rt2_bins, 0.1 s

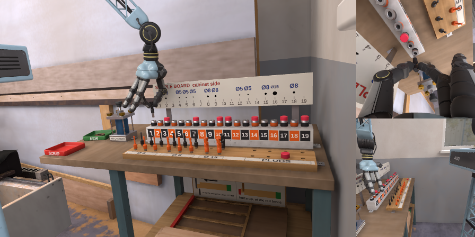R 635 -280 169, 10 14 -99, -67 74 3, 7, tips 0 -16 175, 30 101 174, 0 14 177, -30 105 172. Base. Camera -398 -556 311, 97 16 -20, 14 -98 -10

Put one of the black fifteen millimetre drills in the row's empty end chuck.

0 128 128 127 128 128 128 255 128 128 128 128 128 128 128 128 128 128 128 128 128 128 128
